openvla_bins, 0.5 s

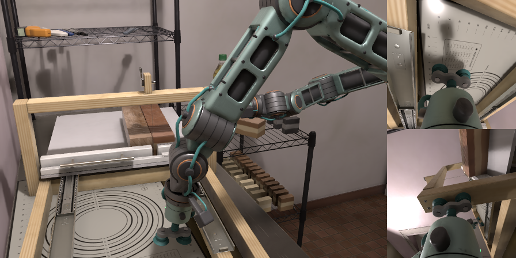R 65 -55 1080, -96 11 -26, -1 91 41, 0. L -43 228 759, -17 90 41, -95 -5 -30, 40. Camera 537, 0 -93 -36

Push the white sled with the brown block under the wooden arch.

128 128 128 128 128 128 0 152 147 140 128 128 128 255
